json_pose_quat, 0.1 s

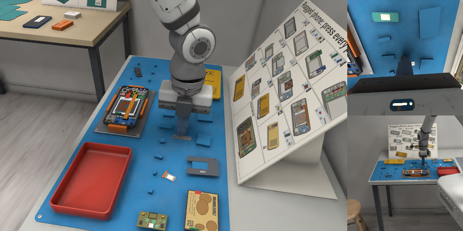R 618 101 12, 0 0 -100, 95 -31 0, 0. Camera 502 -311 407, 17 75 -64, 98 -18 5
{"arm": {"position": [0.618, 0.101, 0.012], "rotation": [0.000, -0.810, -0.587, 0.003], "gripper": 0.000}}

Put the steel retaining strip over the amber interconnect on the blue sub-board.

{"arm": {"position": [0.616, 0.095, 0.011], "rotation": [0.000, -0.810, -0.586, 0.005], "gripper": 0.001}}
